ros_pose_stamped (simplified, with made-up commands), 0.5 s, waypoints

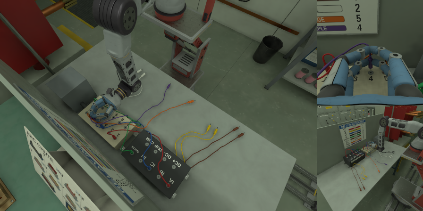R 821 87 131, 100 0 1, 0 -100 0, 0, tips 18 -4 142, 18 5 143, -18 11 144, -18 -10 144. Base. Camera 862 500 830, -36 -28 -89, -64 77 1
pose: {position: {x: 0.8212, y: 0.0867, z: 0.1307}, orientation: {x: 0.705, y: 0.000, z: 0.709, w: 0.000}}
gripper: {position: 0.0000}
thumb: {thumb_x: 0.0185, thumb_y: -0.0042, thumb_z: 0.1418}
index: {index_x: 0.0184, index_y: 0.0049, index_z: 0.1429}
middle: {middle_x: -0.0184, middle_y: 0.0105, middle_z: 0.1441}
ring: {ring_x: -0.0184, ring_y: -0.0101, ring_z: 0.1441}
base: {forward: 0.0000, left: 0.0000, turn_left: 0.000}

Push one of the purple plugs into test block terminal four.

pose: {position: {x: 0.8212, y: 0.0868, z: 0.1172}, orientation: {x: 0.705, y: 0.000, z: 0.709, w: 0.000}}
thumb: {thumb_x: 0.0183, thumb_y: 0.0194, thumb_z: 0.1257}
index: {index_x: 0.0184, index_y: -0.0303, index_z: 0.1154}
middle: {middle_x: -0.0184, middle_y: -0.0307, middle_z: 0.1138}
ring: {ring_x: -0.0184, ring_y: 0.0316, ring_z: 0.1129}
